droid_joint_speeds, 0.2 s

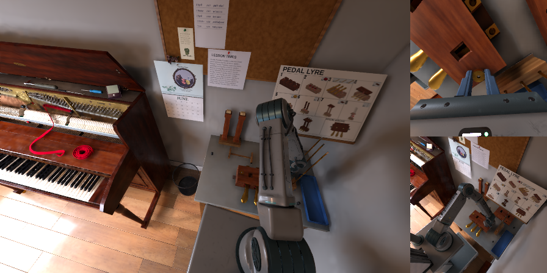R joints -14 65 -39 114 79 36 37, 476 -142 93, 0 1 -100, 87 -49 0, 23. Torso joints 592. Base. Camera -2 173 919, 62 18 -76, 28 -96 0

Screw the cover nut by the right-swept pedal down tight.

[-0.07, 0.06, -0.08, -0.03, -0.02, 0.08, 1.21, 0.69, 0.000, 0.000, 0.000, 0.00]
